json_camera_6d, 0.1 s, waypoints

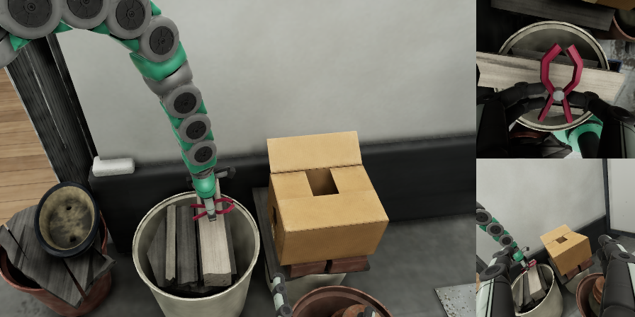R 131 222 632, 25 -63 74, 92 39 3, 126, tips 0 -75 146, 12 74 147, -12 74 147. L -77 137 1105, 9 72 69, 23 66 -71, 29, tips 0 25 130, 12 -21 130, -12 -21 130. Camera 1373, 0 -69 -72
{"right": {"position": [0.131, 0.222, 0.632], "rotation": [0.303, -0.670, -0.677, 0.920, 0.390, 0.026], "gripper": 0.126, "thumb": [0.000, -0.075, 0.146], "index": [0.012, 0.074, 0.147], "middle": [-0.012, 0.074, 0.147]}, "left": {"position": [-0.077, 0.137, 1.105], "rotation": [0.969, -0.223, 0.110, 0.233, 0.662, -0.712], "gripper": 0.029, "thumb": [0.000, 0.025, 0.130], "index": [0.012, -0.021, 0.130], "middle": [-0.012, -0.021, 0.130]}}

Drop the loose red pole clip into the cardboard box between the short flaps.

{"right": {"position": [0.132, 0.222, 0.631], "rotation": [0.303, -0.671, -0.677, 0.920, 0.391, 0.025], "gripper": 0.126, "thumb": [0.000, -0.075, 0.146], "index": [0.012, 0.074, 0.147], "middle": [-0.012, 0.074, 0.147]}, "left": {"position": [-0.052, 0.087, 1.057], "rotation": [0.917, -0.396, 0.041, 0.297, 0.613, -0.732], "gripper": 0.014, "thumb": [0.000, 0.020, 0.128], "index": [0.012, -0.017, 0.129], "middle": [-0.012, -0.017, 0.129]}}
